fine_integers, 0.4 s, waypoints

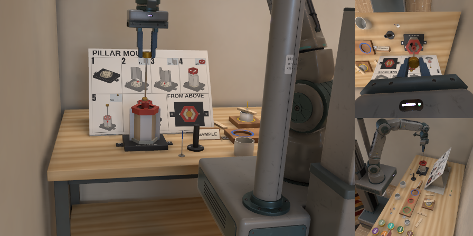R 433 318 1101, 0 1 -100, -8 100 1, 27. Base. Camera -692 461 1239, 94 -20 -28, -20 -98 4
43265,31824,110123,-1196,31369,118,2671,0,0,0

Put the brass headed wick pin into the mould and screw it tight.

43374,31892,102076,-4744,31220,-27,1673,-15,0,-5
